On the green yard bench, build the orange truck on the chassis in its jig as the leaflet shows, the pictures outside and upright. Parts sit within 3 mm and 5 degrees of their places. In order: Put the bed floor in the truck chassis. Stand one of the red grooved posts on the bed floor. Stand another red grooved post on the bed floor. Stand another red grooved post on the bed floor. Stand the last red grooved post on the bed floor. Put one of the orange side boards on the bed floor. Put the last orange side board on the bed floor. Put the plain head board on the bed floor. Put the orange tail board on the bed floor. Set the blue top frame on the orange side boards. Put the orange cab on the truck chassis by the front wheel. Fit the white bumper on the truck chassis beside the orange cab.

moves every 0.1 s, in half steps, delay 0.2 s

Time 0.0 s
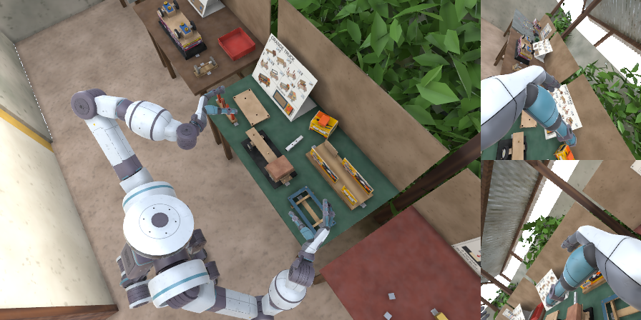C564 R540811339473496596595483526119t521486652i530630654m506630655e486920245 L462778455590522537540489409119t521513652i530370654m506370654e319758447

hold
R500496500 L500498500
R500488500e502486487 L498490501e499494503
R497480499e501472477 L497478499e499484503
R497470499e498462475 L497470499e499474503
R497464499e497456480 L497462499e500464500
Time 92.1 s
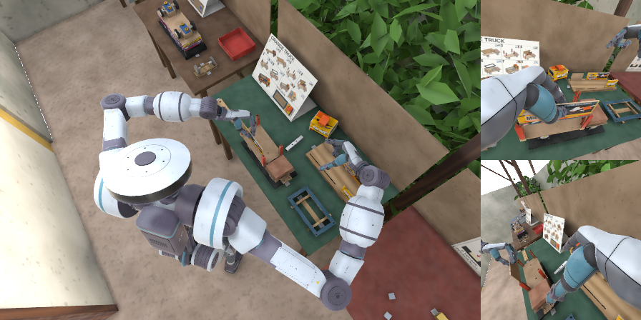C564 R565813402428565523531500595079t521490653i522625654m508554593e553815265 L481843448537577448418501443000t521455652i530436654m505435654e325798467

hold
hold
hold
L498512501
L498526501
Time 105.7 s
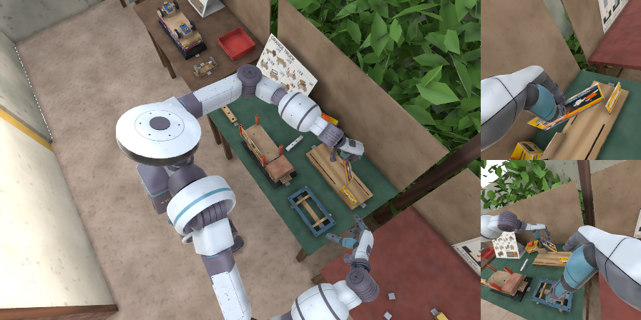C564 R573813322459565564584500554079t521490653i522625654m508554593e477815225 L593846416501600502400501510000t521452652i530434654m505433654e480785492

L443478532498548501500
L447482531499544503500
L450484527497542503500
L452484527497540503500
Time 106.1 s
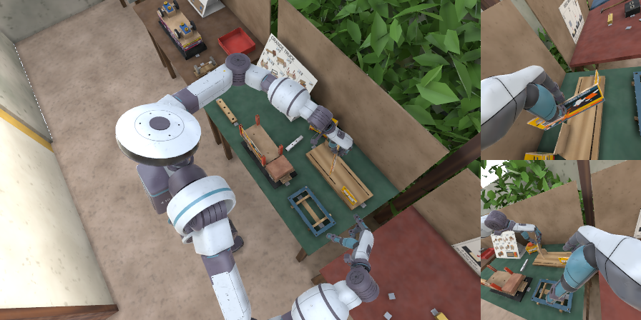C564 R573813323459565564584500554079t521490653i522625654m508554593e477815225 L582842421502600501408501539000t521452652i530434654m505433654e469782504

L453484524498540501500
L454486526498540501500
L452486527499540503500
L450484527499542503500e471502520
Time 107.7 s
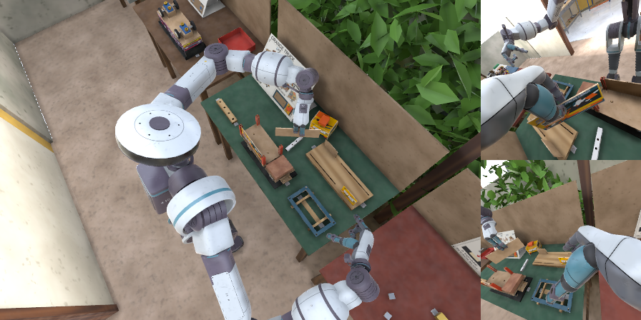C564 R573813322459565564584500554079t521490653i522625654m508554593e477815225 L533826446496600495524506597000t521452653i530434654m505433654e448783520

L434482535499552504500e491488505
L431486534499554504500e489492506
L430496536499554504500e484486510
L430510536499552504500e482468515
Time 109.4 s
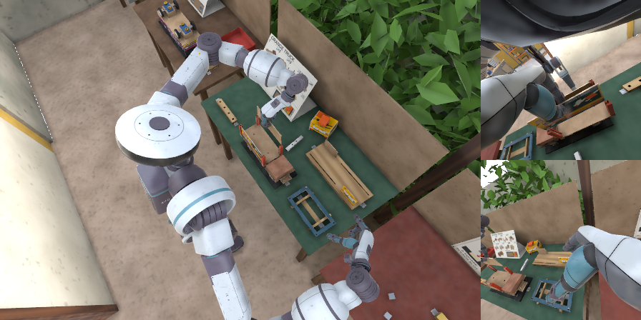C564 R573813322459565564584500554079t521490653i522625654m508554593e477815225 L505833461489599496584511554000t521452653i530434654m505433654e441773525

L498512501
L500510500
L500512500
L500512500
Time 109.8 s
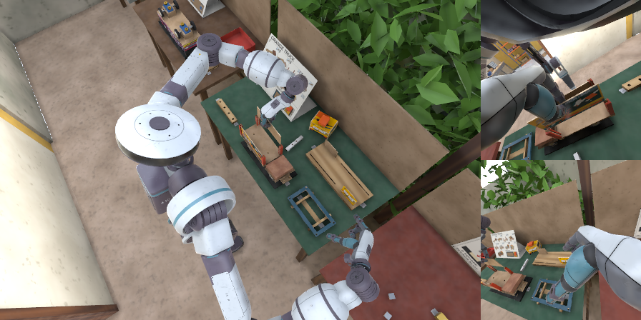C564 R573813322459565564584500554079t521490653i522625654m508554593e477815225 L504835461489599496584512553000t521452653i530434654m505433654e441774525

L498512501
L500510500
L500510500
L500510500
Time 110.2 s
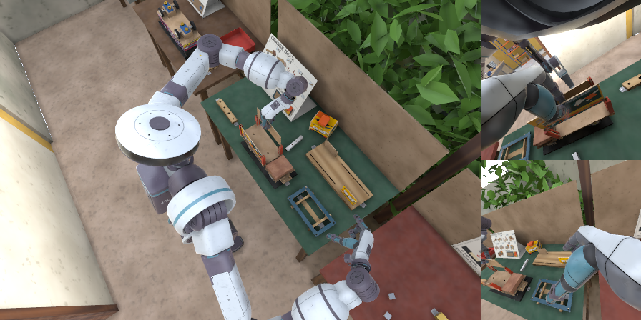C564 R573813322459565564584500554079t521490653i522625654m508554593e477815225 L504838462489599496584512553000t521452653i530434654m505433654e441776525

L500510500
L500508500
L500506500
hold
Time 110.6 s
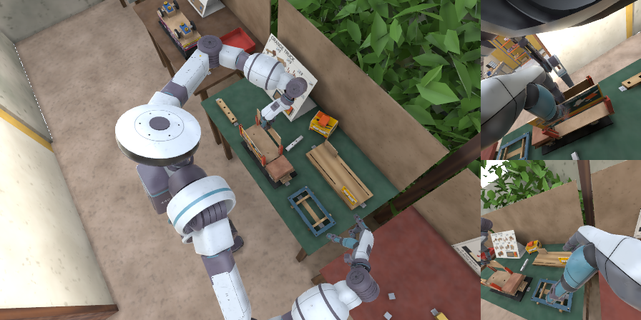C564 R573813322459565564584500554079t521490653i522625654m508554593e477815225 L504840461489599496584512553000t521452653i530434654m505433654e441777524

hold
L500502500
L500512500
L498524501e502504499
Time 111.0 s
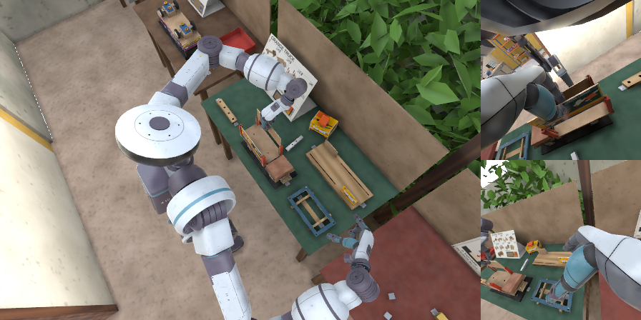C564 R573813322459565564584500554079t521490653i522625654m508554593e477815225 L504841461489599496584512553000t521452653i530434654m505433654e441777524

L498532501501500502500
L500532500
L500534500
L500534500
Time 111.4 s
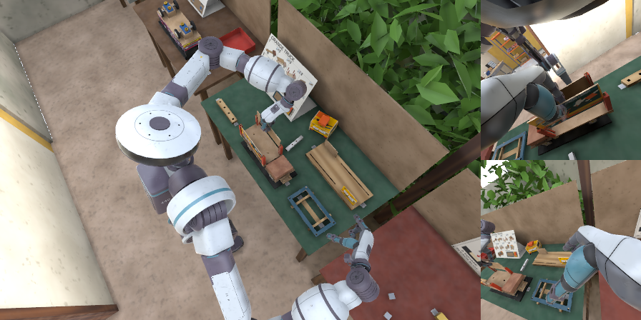C564 R573813322459565564584500554079t521490653i522625654m508554593e477815225 L504846462488599496584512553000t521452653i530434654m505433654e441779524

L498534501
L498534501
L498532501e501510497
L500526500
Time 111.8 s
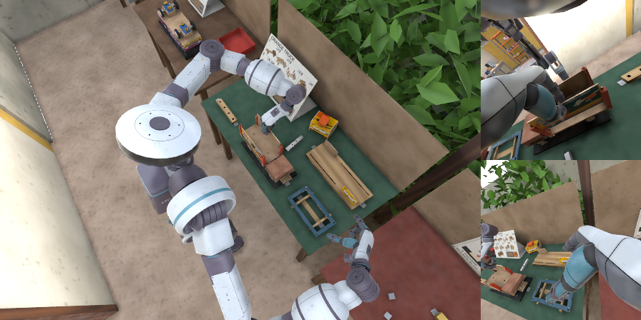C564 R573813322459565564584500554079t521490653i522625654m508554593e477815225 L503855462488599496584512553000t521452653i530434654m505433654e441783523

L500520500
L500516500t500489496i499507497m501504498
L500508500t500496499i500502499m500501499
Lt500501500i501500500m500499500
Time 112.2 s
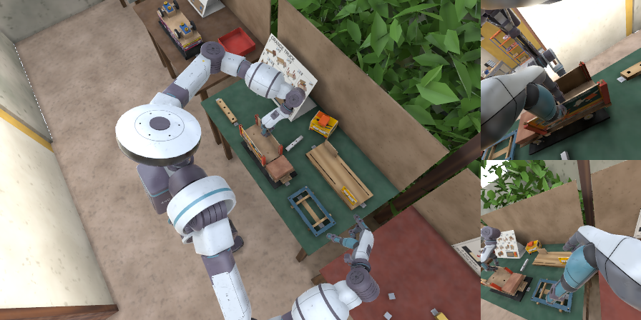C564 R573813322459565564584500554079t521490653i522625654m508554593e477815225 L504859462488599496584512553000t521452653i530433654m506433654e442785523

Li500499500
Lt500501500m500499500
Li500499500m500499500
Lt500502500i500497500m500497500
Lt500507500i500493500m500493500
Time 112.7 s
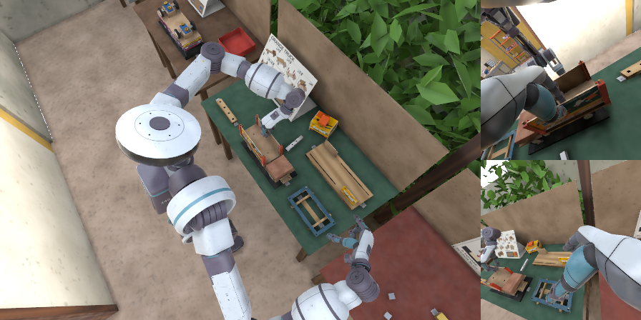C564 R573813322459565564584500554079t521490653i522625654m508554593e477815225 L504859462488599496584512553003t521454653i530432654m505431654e442785523

Li500493500
Lt501504500
L500498500
L503480501t500503500i500496500m500496500
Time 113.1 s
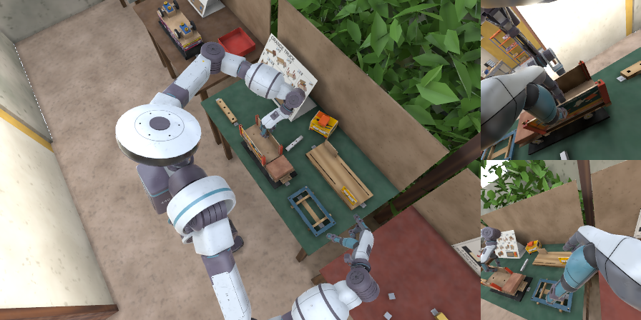C564 R573813322459565564584500554079t521490653i522625654m508554593e477815225 L504859462488599496584512553015t521460653i530425654m505424654e442785523

L503460501t500504500i500496500
L504444501e501470504
L504444501e503468503
L503462501
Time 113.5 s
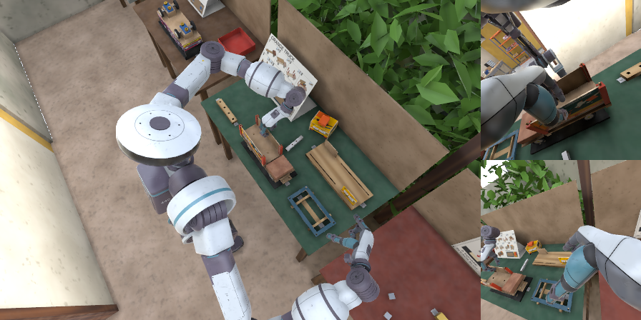C564 R573813322459565564584500554079t521490653i522625654m508554593e477815225 L504853462488599496584512553023t521464653i530421654m505421654e441782523

hold
L501500502
hold
hold
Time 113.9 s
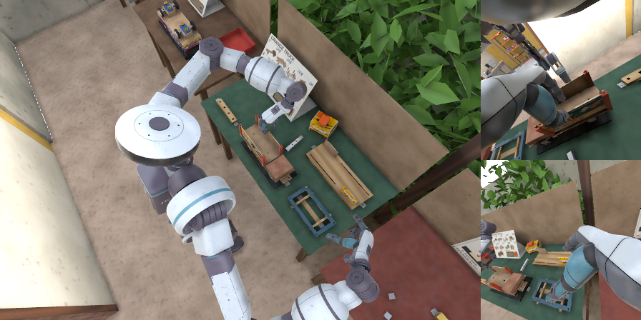C564 R573813322459565564584500554079t521490653i522625654m508554593e477815225 L504847462488599496584512553024t521464653i530420654m505420654e442779524

hold
L499500498
hold
hold
L500502500
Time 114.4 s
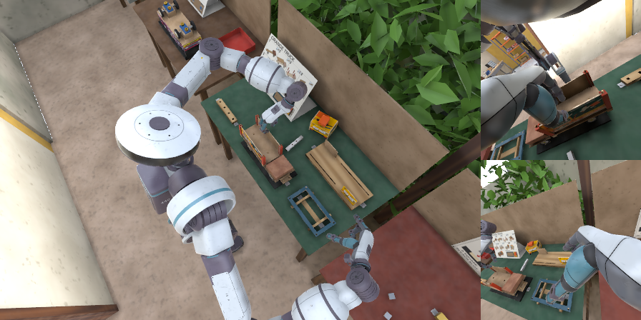C564 R573813322459565564584500554079t521490653i522625654m508554593e477815225 L504847462488599496584512553024t521464653i530420654m505420654e442779524

hold
hold
L508494497506494500500t500502500i500498500m500498500
L515492495515486499500
L527490491523478499500
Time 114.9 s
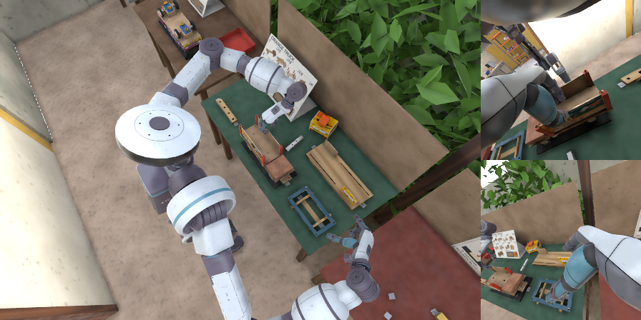C564 R573813322459565564584500554079t521490653i522625654m508554593e477815225 L505847462488599496584512553024t521464653i530420654m505420654e442779524

L534492488528470497500
L541494484531462492500
L545498483532456489500e523472492
L546502480531454485500e522472490
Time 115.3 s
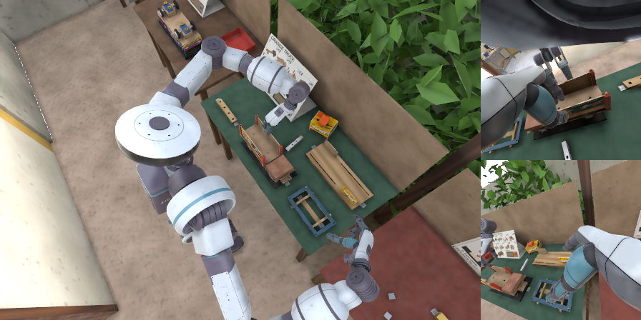C564 R573813322459565564584500554079t521490653i522625654m508554593e477815225 L512845460490598515570496571028t521466653i530418654m505418654e447775521

L549502477528452484500e522478490
L547504476522450484500e518484490
L547508476520448485500e516488490
L549506475518448483500e514488491
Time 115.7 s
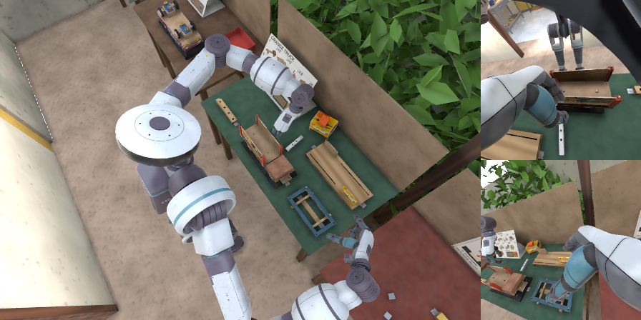C564 R573813322459565564584500554079t521490653i522625654m508554593e477815225 L522846456490594533541474587028t521466653i530418654m505418654e452771519

L548508473513446483500e515492493
L548510473509446482500e511496494
L549508475507446483500e511496494
L551506475504446482500e508496493
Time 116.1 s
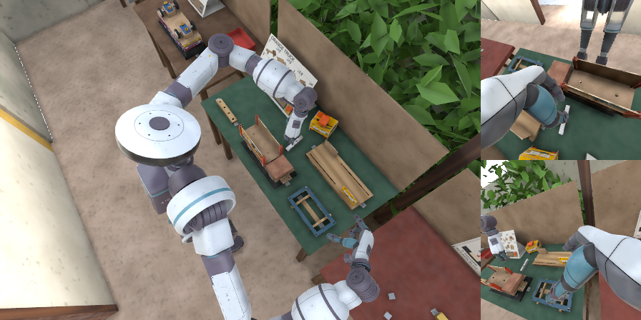C564 R573813322459565564584500554079t521490653i522625654m508554593e477815225 L531847452486591540506461592028t521466653i530418654m505418654e456768517

L549510475502446482500
L549510475500446481500
L549512475496444482500
L550512479494444481500
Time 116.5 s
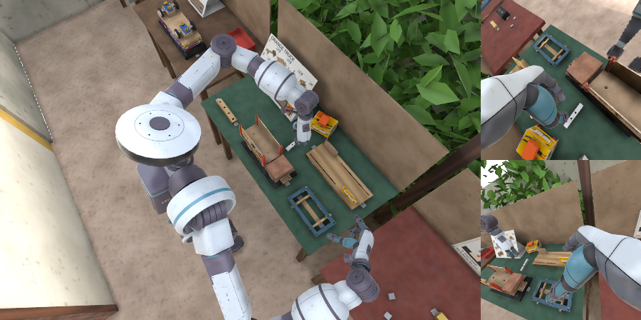C564 R573813322459565564584500554079t521490653i522625654m508554593e477815225 L542849446481591537461459582028t521466653i530418654m505418654e459768515

L551510481492446482500e504506499
L549512483490446482500
L547512484490446482500
L548512486487446481500
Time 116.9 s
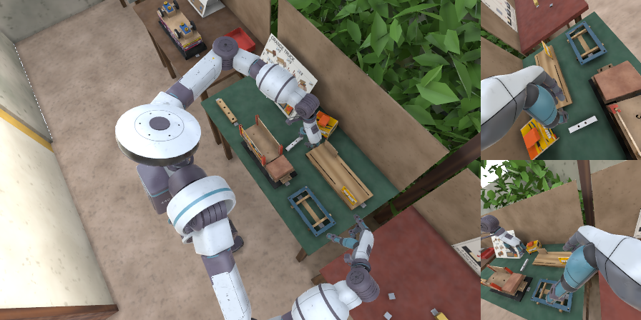C564 R573813322459565564584500554079t521490653i522625654m508554593e477815225 L551852442479594526431467564028t521466653i530418654m505418654e460770514

L547514488485448480500
L547516495483448480500e494534500
L546518497481448481500e493538498
L545518502481448481500e491544497
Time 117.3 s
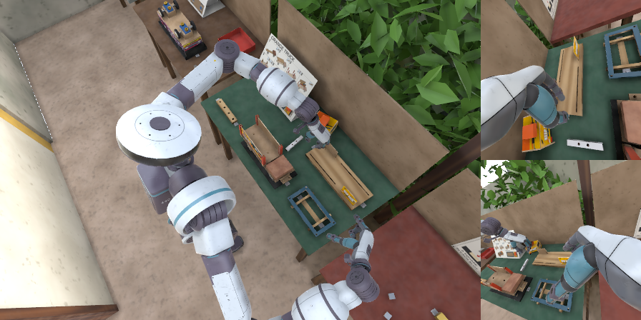C564 R573813322459565564584500554079t521490653i522625654m508554593e477815225 L563855439485599508406483530028t521466653i530418654m505418654e460776513

L544520504479450482500e489554498
L543520509478450480500e486562496
L540522512477450480500e484568495
L537522517477450480500e481570494
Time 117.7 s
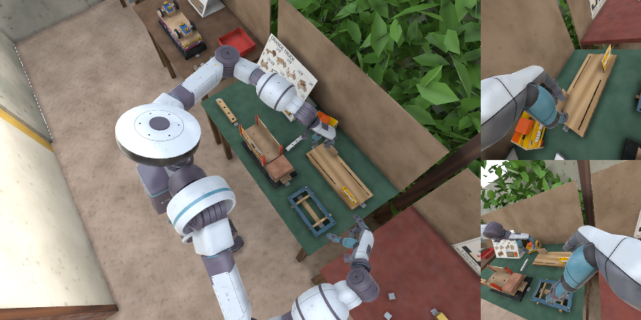C564 R573813322459565564584500554079t521490653i522625654m508554593e477815225 L573859439498600490400497494028t521466653i530418654m505418654e459786512

L534526520477452480500e478574491
L529530522477454480500e475576489
L525528523479460482500
L517528520485470486500
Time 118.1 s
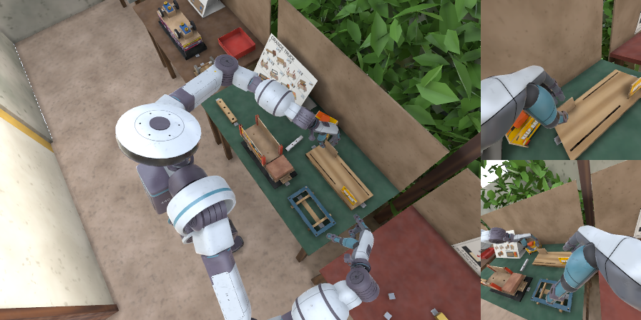C564 R573813322459565564584500554079t521490653i522625654m508554593e477815225 L581863441514596477407505464028t521466653i530418654m505418654e455800510

L511522515490480489500
L506512506496488493500
hold
hold
